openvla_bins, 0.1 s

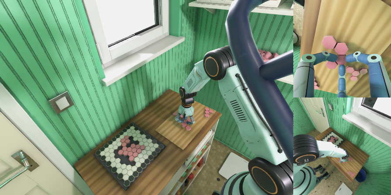R 250 157 1042, 9 76 65, -63 -46 63, 24, tips 0 -21 133, 16 9 132, -17 9 133. Base. Camera 872, -9 -75 -65

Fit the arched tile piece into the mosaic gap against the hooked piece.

111 133 124 128 123 124 16 128 128 128 128 128 128 128 128 128 128 128 128
